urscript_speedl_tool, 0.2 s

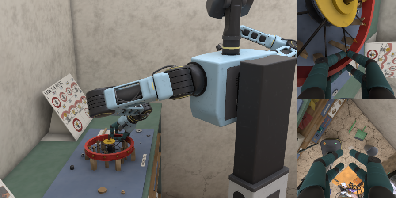R 402 350 1558, 0 100 0, 80 0 59, 13, tips 19 -14 131, 19 15 131, -19 15 131, -19 -14 131. L -165 599 1358, -60 73 33, -67 -68 29, 0, tips 19 8 129, 19 -7 130, -19 -6 129, -19 5 129. Base. Camera 683, -1 30 95, 100 2 0

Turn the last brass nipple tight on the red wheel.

speedl(in_tool([0.000, 0.000, 0.000, 0.00, 0.00, 0.00]), a=5) # right
rq_move(226) # right
set_thumb([0.000, 0.000, 0.000]) # right
set_index([0.000, 0.000, 0.000]) # right
set_middle([0.000, 0.000, 0.000]) # right
set_ring([0.000, 0.000, 0.000]) # right
speedl(in_tool([0.001, -0.001, 0.002, 0.18, -0.01, -0.09]), a=5) # left
rq_move(255) # left
set_thumb([0.000, 0.024, 0.015]) # left
set_index([0.000, -0.040, 0.022]) # left
set_middle([0.000, -0.035, 0.021]) # left
set_ring([0.000, 0.038, 0.022]) # left
set_base([0.000, 0.000, 0.00])
